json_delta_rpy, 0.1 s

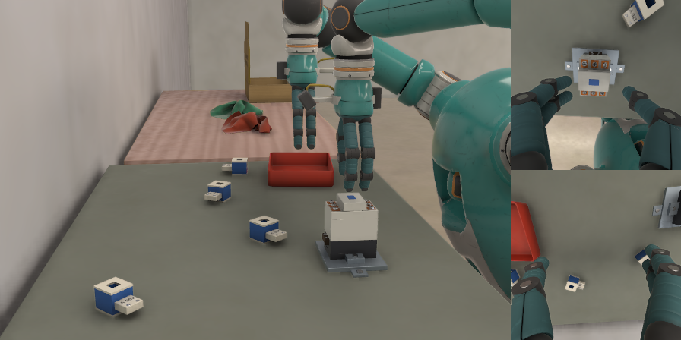R 439 10 1008, 0 0 -100, 0 100 0, 126, tips 0 -75 146, 12 74 147, -12 74 147. L 382 233 987, 0 1 -100, 5 -100 -1, 69, tips 0 46 146, 12 -40 147, -12 -40 147. Base. Camera 543 1149 1237, -1 -97 -26, -100 2 -1

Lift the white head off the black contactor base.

{"left": {"position": {"x": -0.2, "y": -0.1, "z": -2.1}, "grip": 0.49, "thumb": {"thumb_x": 0.0, "thumb_y": -5.1, "thumb_z": 0.1}, "index": {"index_x": 0.0, "index_y": 6.7, "index_z": -0.1}, "middle": {"middle_x": 0.0, "middle_y": 6.7, "middle_z": -0.1}}}
